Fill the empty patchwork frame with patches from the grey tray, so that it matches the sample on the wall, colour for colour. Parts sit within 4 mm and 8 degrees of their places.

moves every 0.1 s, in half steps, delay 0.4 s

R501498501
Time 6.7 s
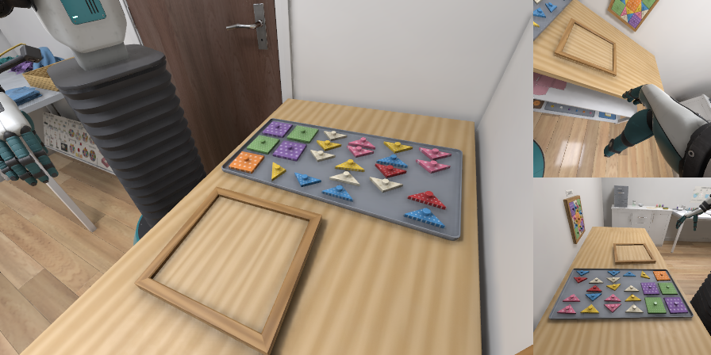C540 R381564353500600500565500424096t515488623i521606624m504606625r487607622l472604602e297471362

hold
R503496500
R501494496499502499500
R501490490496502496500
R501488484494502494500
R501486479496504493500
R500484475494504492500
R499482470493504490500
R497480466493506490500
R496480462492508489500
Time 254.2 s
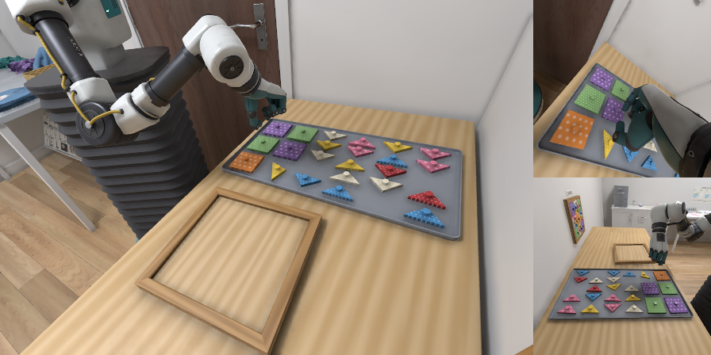C540 R490578391500600500557500582011t517529606i518565608m506544574r490540566l479539560e405557375

R475498395
R476498394
R479496405
R482496419
R486496441
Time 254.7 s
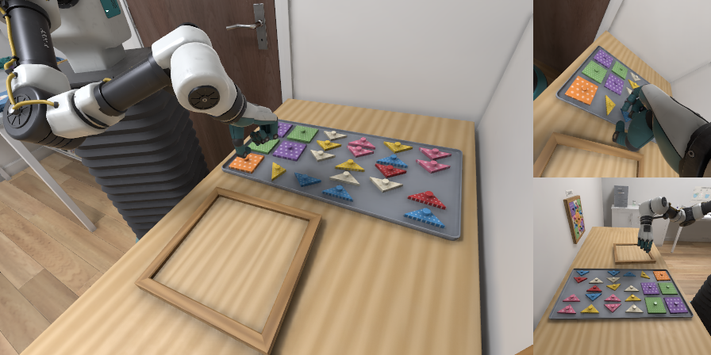C540 R484578363500600500557500582011t517529606i518565608m506544574r490540566l479539560e396541355

R489496460
R493496479
R496496493
hold
hold
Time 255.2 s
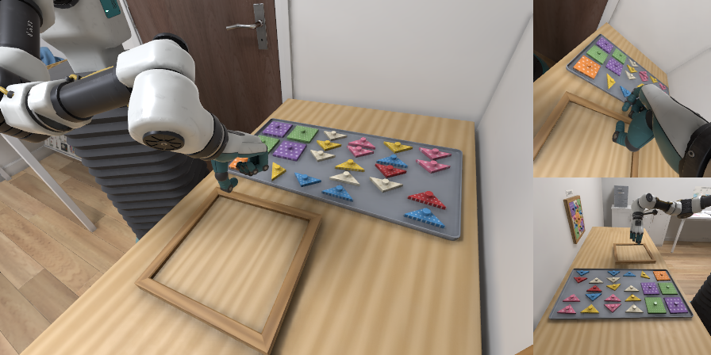C540 R480578340500600500557500582011t517529606i518565608m506544574r490540566l479539560e395532348

R504496530
R511498559
R516500586
R518500600
R520500607
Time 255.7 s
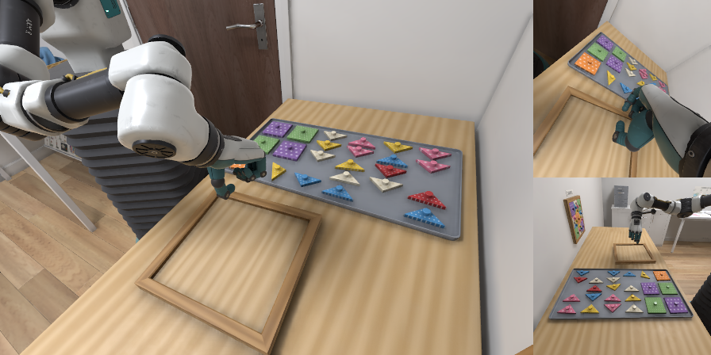C540 R479578337500600500557500582011t517529606i518565608m506544574r490540566l479539560e395531348

R521502609
R521504609
R520506607
R521508609
R520510607
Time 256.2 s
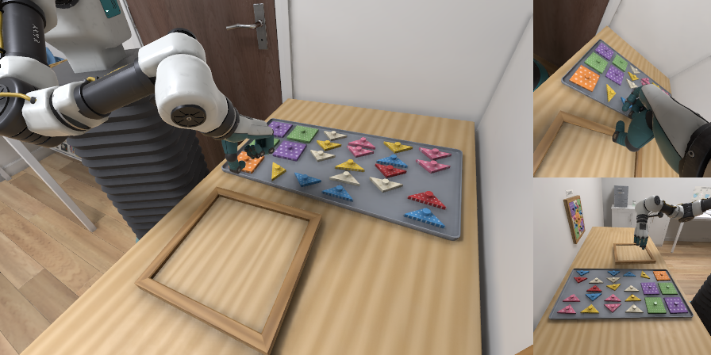C540 R483579357500600500557500582011t517529606i518565608m506544574r490540566l479539560e395539352

R521512609
R521514609
R520516607
R520520605
R520524605
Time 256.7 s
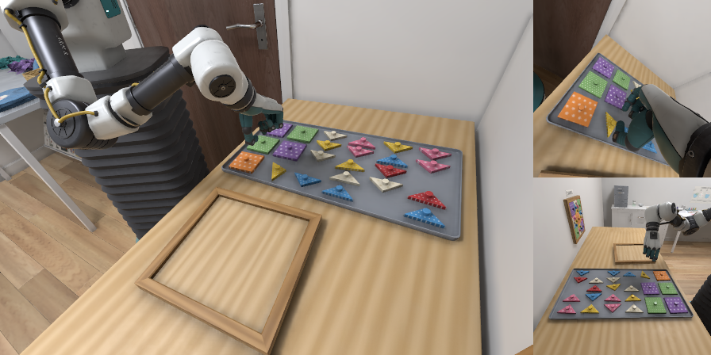C540 R489581384500600500557500582011t517529606i518565608m506544574r490540566l479539560e401555370

R520528605
R518534600
R517540596
R513546581
R510546564
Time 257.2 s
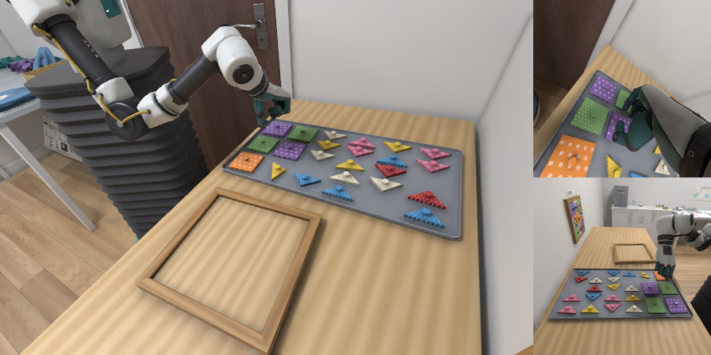C540 R494587411500600500557500582011t517529606i518565608m506544574r490540566l479539560e410566399

R506542540
R501534521
R500520508
hold
hold
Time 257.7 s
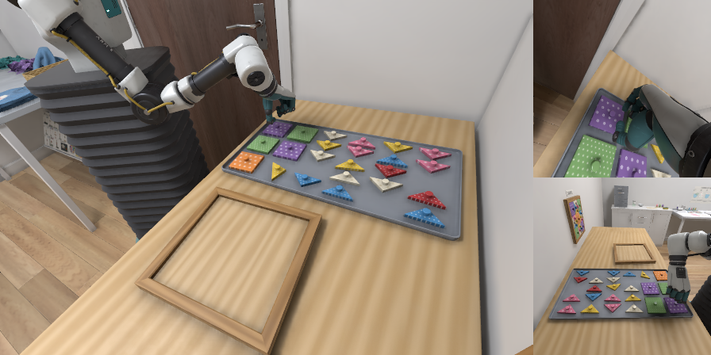C540 R499598432499600500557500582011t517529606i518565608m506544574r490540566l479539560e412567423

hold
R499494501
R499488501
R499466501
R499444501
R497428497
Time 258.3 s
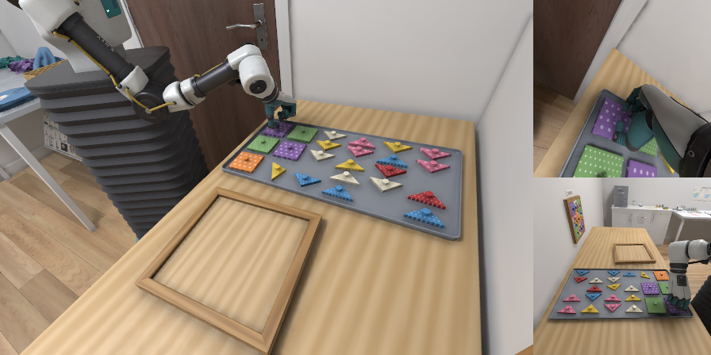C540 R499603435500600500557500582011t517529606i518565608m506544574r490540566l479539560e411567425

R494426486
R492424463
R487424439
R480442418
R477464404
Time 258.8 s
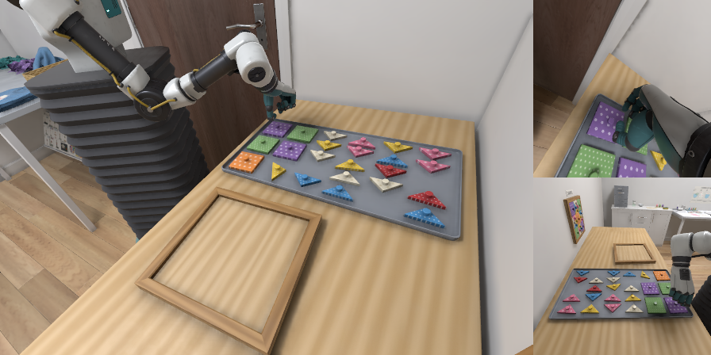C540 R499594435500600500557500582011t517529606i518565608m506544574r490540566l479539560e413566426

R475484395
R475492393
R476498394
R476496394
R476496394
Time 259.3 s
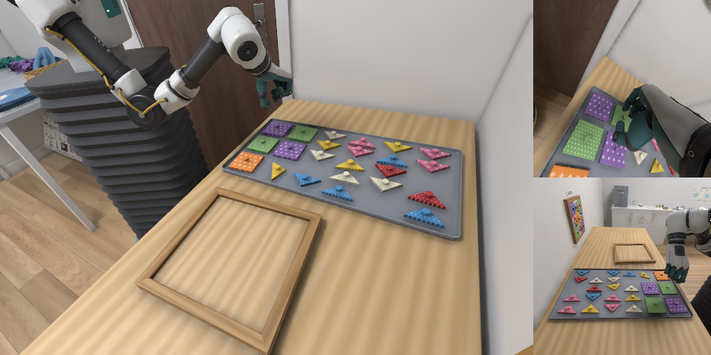C540 R496579418500600500557500582011t517529606i518565608m506544574r490540566l479539560e414565407

R476496391
R476498394
R476498394
R475496393
R475496393
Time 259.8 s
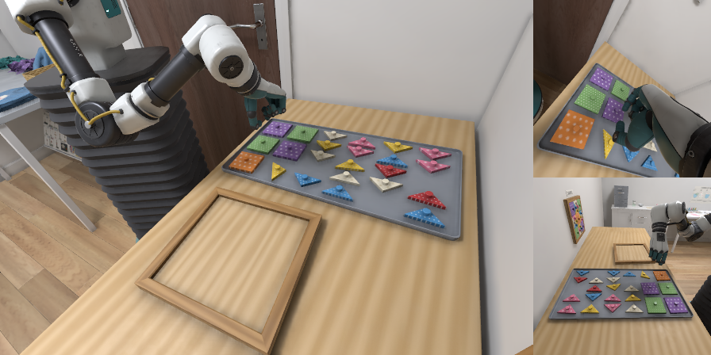C540 R490578391500600500557500582011t517529606i518565608m506544574r490540566l479539560e404557375

R476496391
R476496394
R479496405
R482496419
R486496438
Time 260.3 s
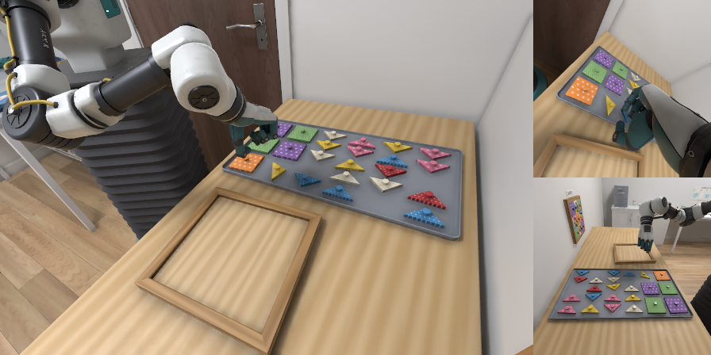C540 R484578363500600500557500582011t517529606i518565608m506544574r490540566l479539560e395541354

R489498458
R493496479
hold
hold
hold
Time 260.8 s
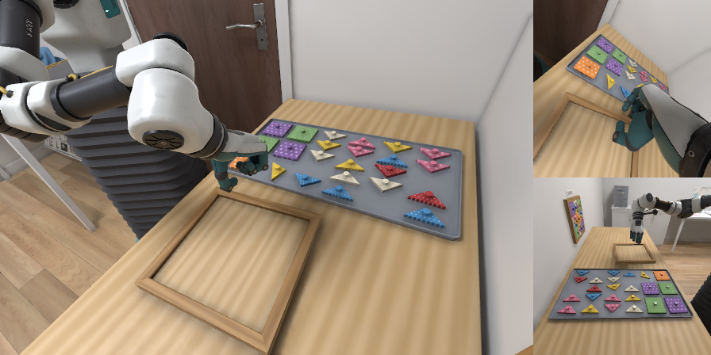C540 R480578340500600500557500582011t517529606i518565608m506544574r490540566l479539560e394532348

R504498530
R511498559
R516500586
R518498600
R520502610
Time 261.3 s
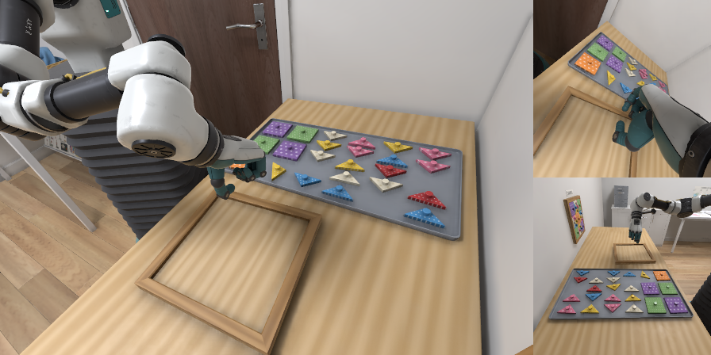C540 R479578337500600500557500582011t517529606i518565608m506544574r490540566l479539560e395531348

R521502609
R521506609
R523506607
R521508606
R520508607
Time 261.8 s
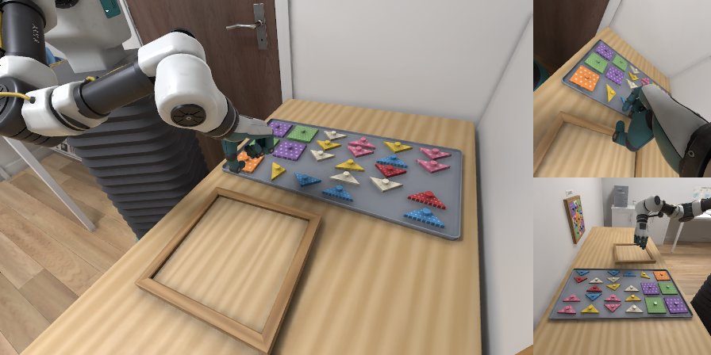C540 R483579357500600500557500582011t517529606i518565608m506544574r490540566l479539560e394539352

R520512610
R520514607
R521518606
R520520605
R520524605
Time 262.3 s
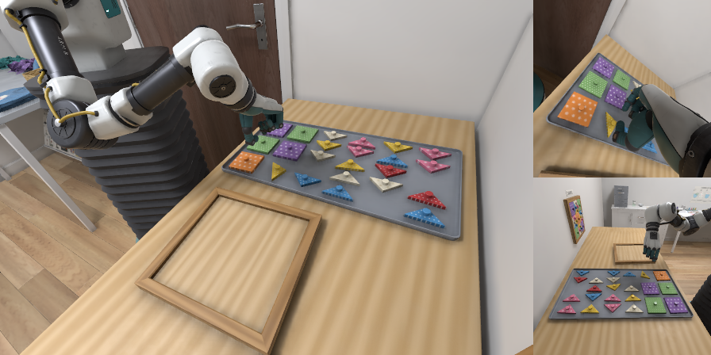C540 R489581384500600500557500582011t517529606i518565608m506544574r490540566l479539560e401555370

R518528603
R518532600
R518540598
R516544581
R510546564
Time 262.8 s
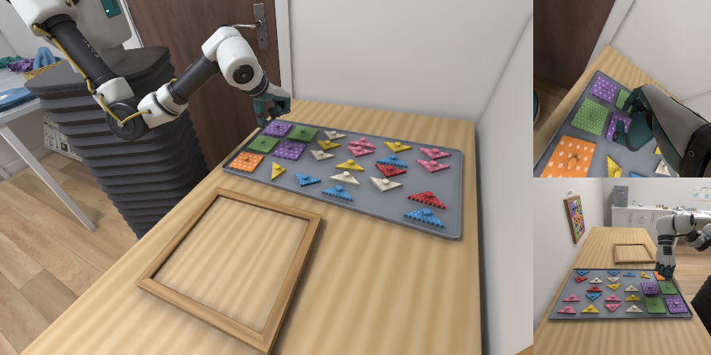C540 R494587411500600500557500582011t517529606i518565608m506544574r490540566l479539560e410566400

R506542540
R501536521
R500520508
hold
hold
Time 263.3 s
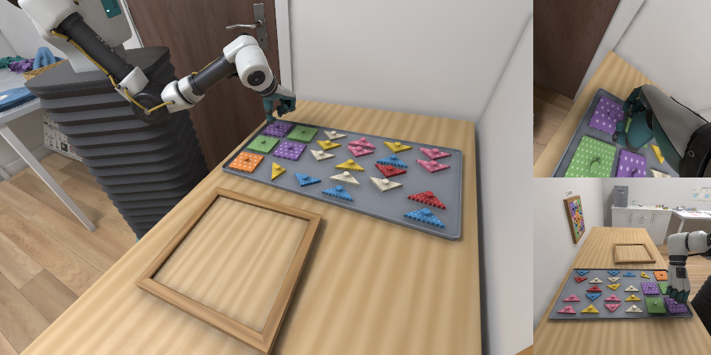C540 R499597432500600500557500582011t517529606i518565608m506544574r490540566l479539560e412567423

hold
R499494501
R499486501
R499466501
R499444501
R497428494
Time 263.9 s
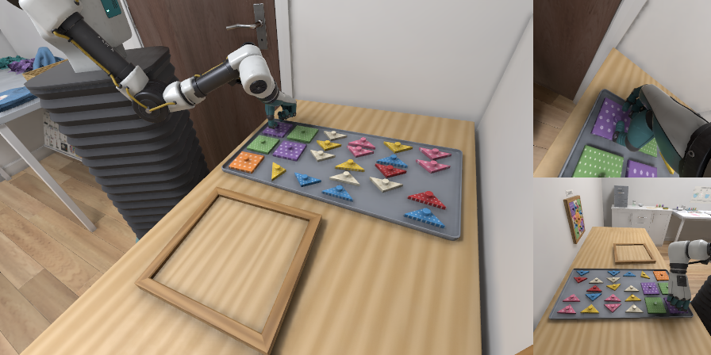C540 R499603435500600500557500582011t517529606i518565608m506544574r490540566l479539560e411567425

R494426486
R492422463
R486424441
R482442417
R479464402
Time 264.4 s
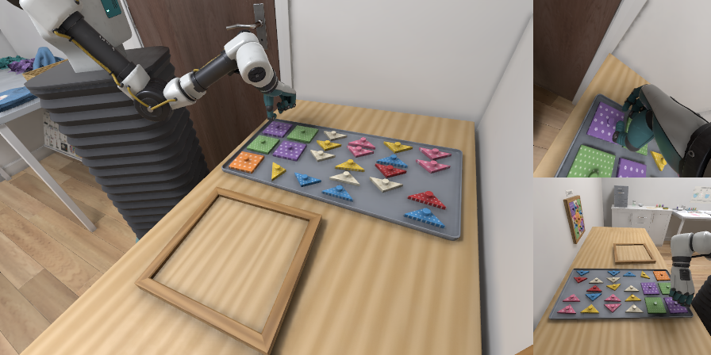C540 R499594435500600500557500582011t517529606i518565608m506544574r490540566l479539560e413566426

R476484394
R475492395
R475498393
R475496393
R475498393
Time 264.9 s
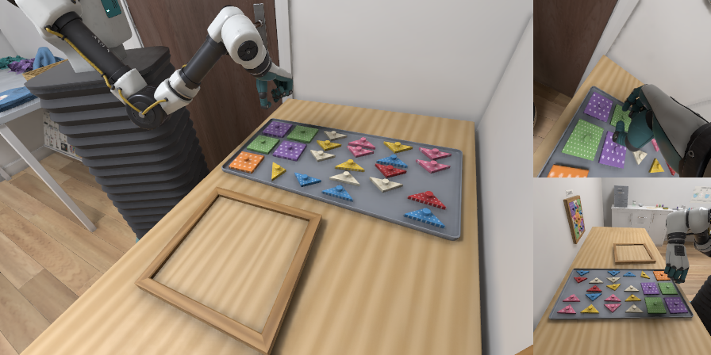C540 R496579418500600500557500582011t517529606i518565608m506544574r490540566l479539560e415565407

R476496394
R477498393
R476496394
R475496393
R476496394
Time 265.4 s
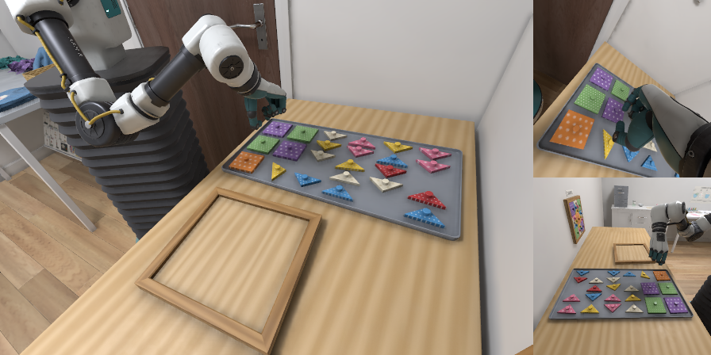C540 R490578391500600500557500582011t517529606i518565608m506544574r490540566l479539560e405557375

R476498394
R476496394
R479496405
R482496419
R486496438
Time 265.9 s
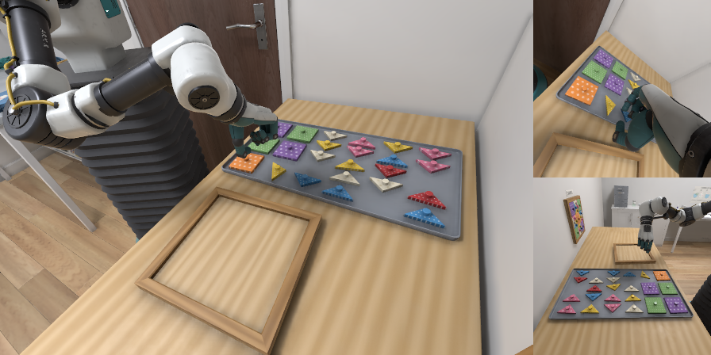C540 R484578363500600500557500582011t517529606i518565608m506544574r490540566l479539560e396541355

R489496458
R493496479
hold
hold
hold
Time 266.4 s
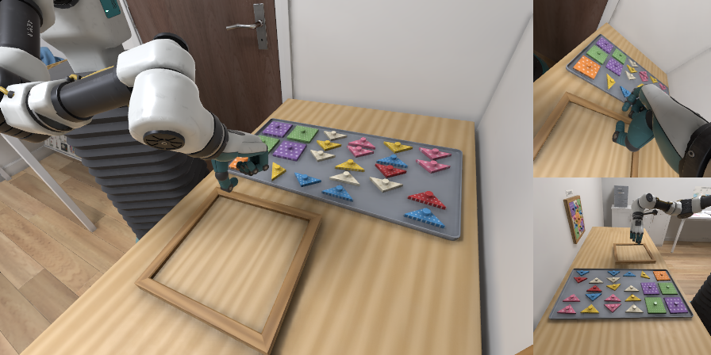C540 R480578340500600500557500582011t517529606i518565608m506544574r490540566l479539560e395532348

R504498530
R511498559
R516498586
R518498600
R518502609
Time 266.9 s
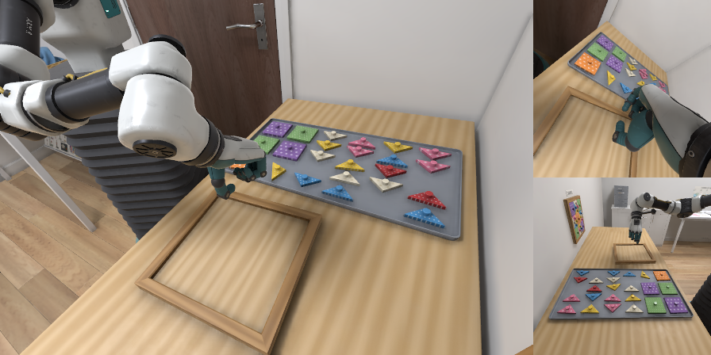C540 R479578337500600500557500582011t517529606i518565608m506544574r490540566l479539560e395531348

R521504609
R521504609
R521506609
R521508606
R521510609
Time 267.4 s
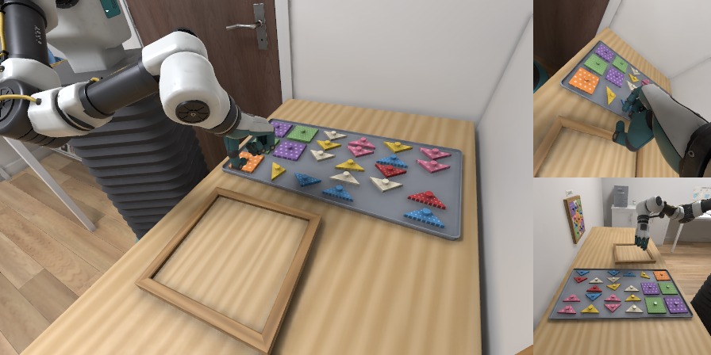C540 R484579360500600500557500582011t517529606i518565608m506544574r490540566l479539560e395539352

R520512607
R520514607
R520516607
R521518606
R518524603
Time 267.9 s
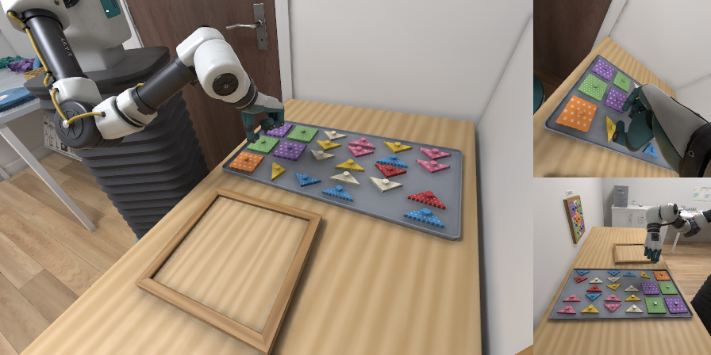C540 R489582387500600500557500582011t517529606i518565608m506544574r490540566l479539560e402555370

R520530605
R518534600
R518538598
R514544582
R510546561
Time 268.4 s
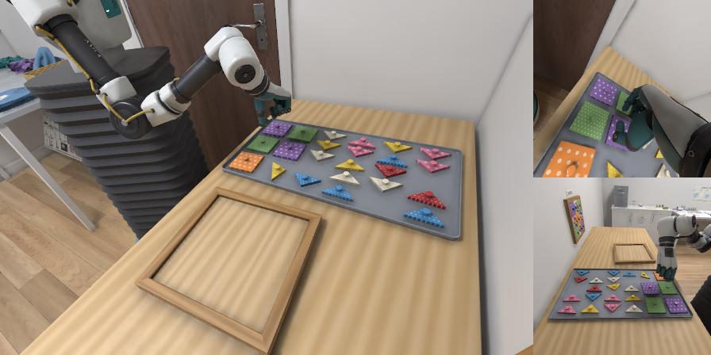C540 R495588413500600500557500582011t517529606i518565608m506544574r490540566l479539560e410566399

R504544538
R501536521
R500518508
hold
hold
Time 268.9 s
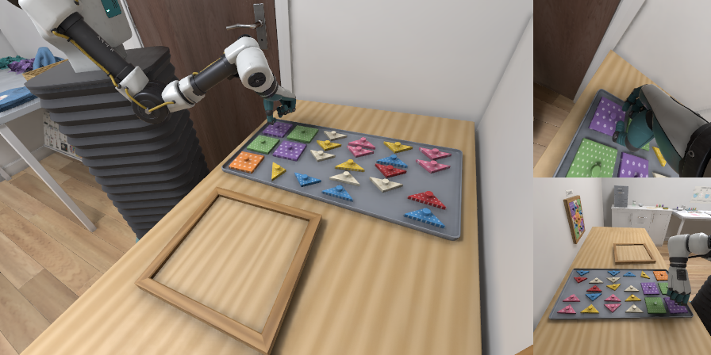C540 R499599433499600500557500582011t517529606i518565608m506544574r490540566l479539560e412567423

R499498501
hold
R499496501
R499492501
R499476501
R499454501
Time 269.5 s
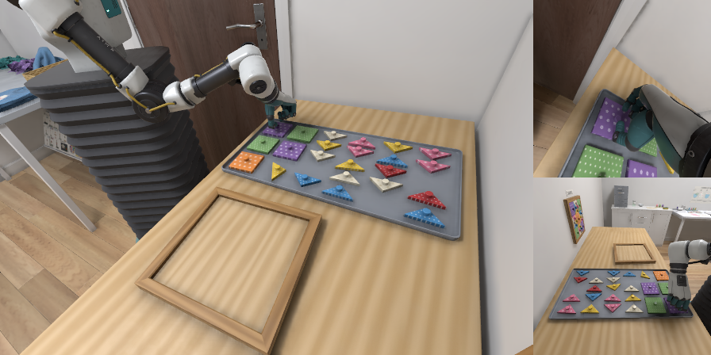C540 R499603435500600500557500582011t517529606i518565608m506544574r490540566l479539560e411567425

R499434499
R496428493
R493424476
R489422452
R484432428
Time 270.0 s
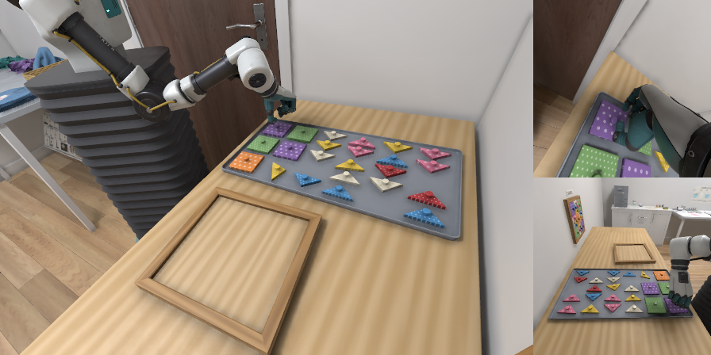C540 R499597435500600500557500582011t517529606i518565608m506544574r490540566l479539560e412567425

R479452408
R477474398
R475490393
R475496393
R475496395
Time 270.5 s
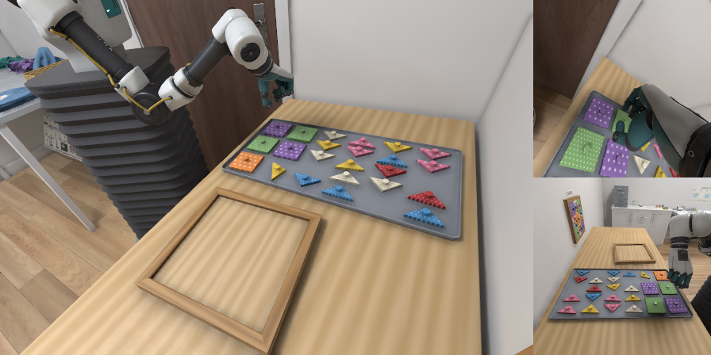C540 R497580424500600500557500582011t517529606i518565608m506544574r490540566l479539560e415565416

R476496394
R477498393
R476498394
R476496391
R476496394
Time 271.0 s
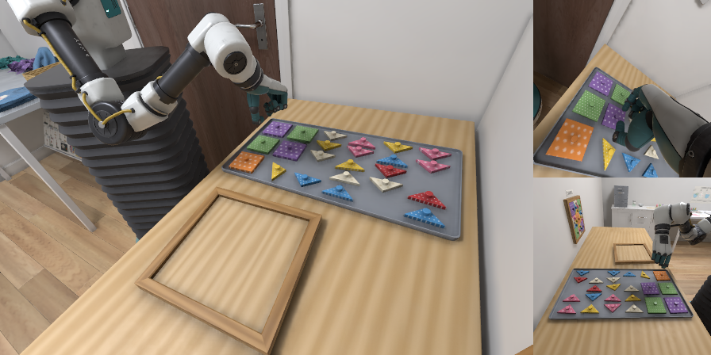C540 R491578396500600500557500582011t517529606i518565608m506544574r490540566l479539560e408561384

R476496394
R475498393
R476496394
R477496401
R480496412
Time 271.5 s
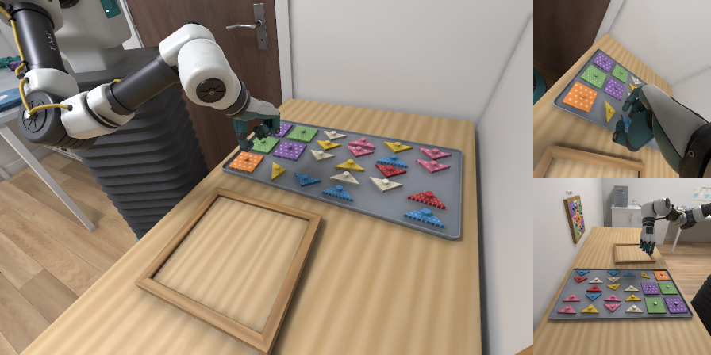C540 R486578369500600500557500582011t517529606i518565608m506544574r490540566l479539560e398546359

R483496429
R487496448
R490496467
R496496487
hold
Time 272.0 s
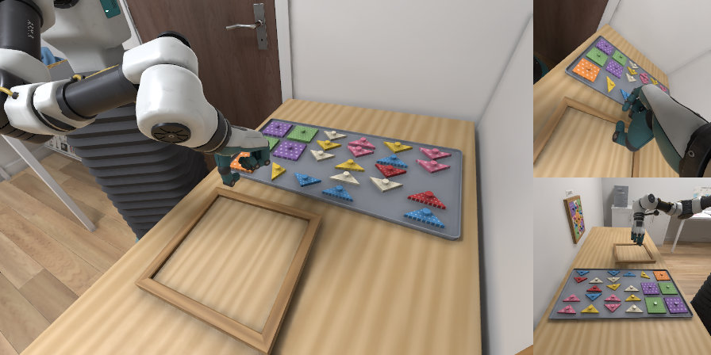C540 R480578343500600500557500582011t517529606i518565608m506544574r490540566l479539560e394533349

hold
hold
R504498530
R508498559
R514498588
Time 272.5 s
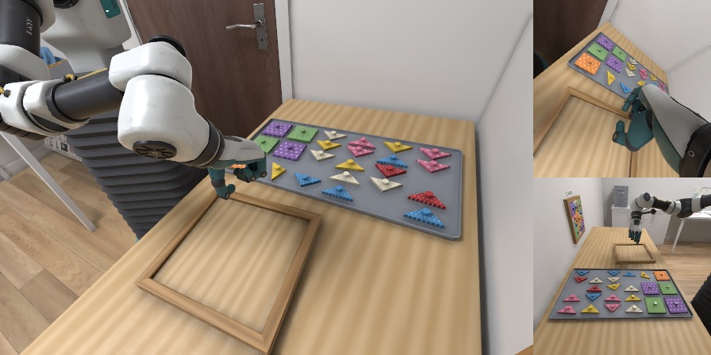C540 R479578337500600500557500582011t517529606i518565608m506544574r490540566l479539560e395531348

R517498599
R521502606
R523504610
R523504610
R521506609
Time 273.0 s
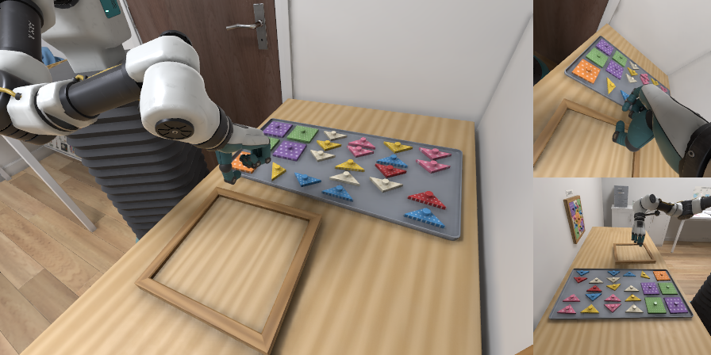C540 R481578349500600500557500582011t517529606i518565608m506544574r490540566l479539560e394534349

R521508609
R520510607
R520512607
R521514606
R520516607
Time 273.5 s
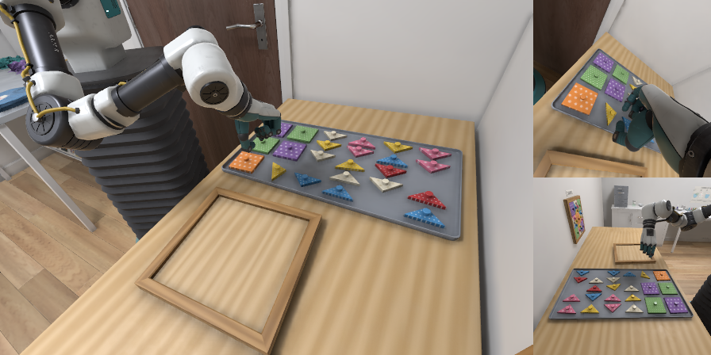C540 R487580376500600500557500582011t517529606i518565608m506544574r490540566l479539560e398548361

R520520607
R520524605
R520528605
R518534600
R517540596
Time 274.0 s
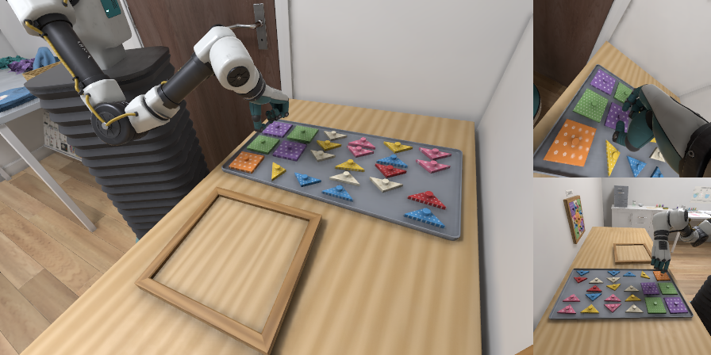C540 R493585403500600500557500582011t517529606i518565608m506544574r490540566l479539560e407563387

R514546579
R511546565
R506542540
R501534521
R500520508
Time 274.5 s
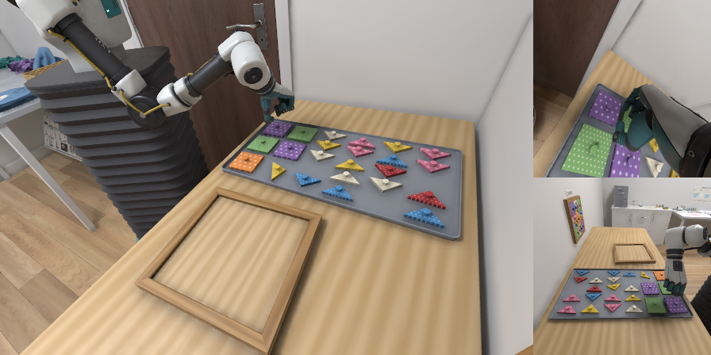C540 R498594428500600500557500582011t517529606i518565608m506544574r490540566l479539560e412567416

R499506504
hold
hold
R499494501
R499486501
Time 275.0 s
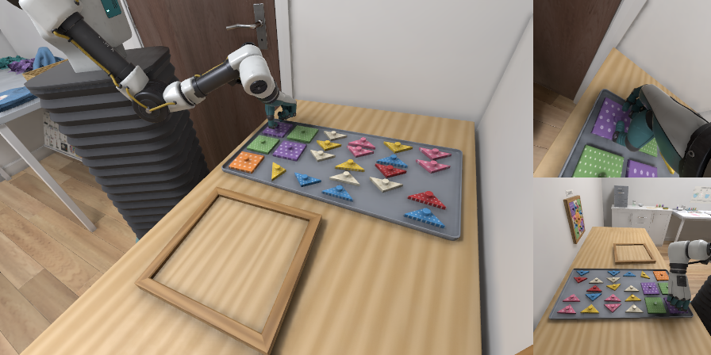C540 R499603435500600500557500582011t517529606i518565608m506544574r490540566l479539560e411567425

R499466501
R499444501
R499428496
R494426486
R492422463
R486426441
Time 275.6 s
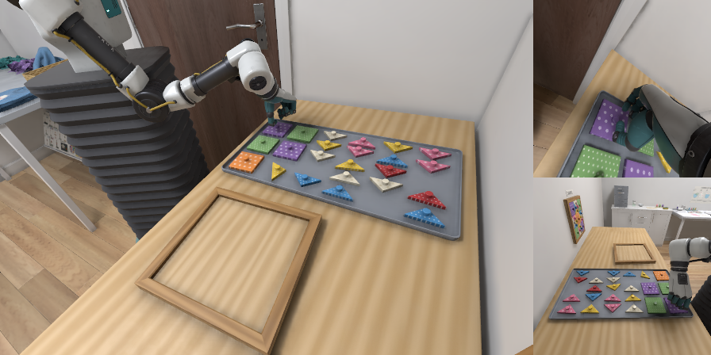C540 R499599435500600500557500582011t517529606i518565608m506544574r490540566l479539560e412567425

R480444418
R477464404
R476484394
R476492394
R476496394
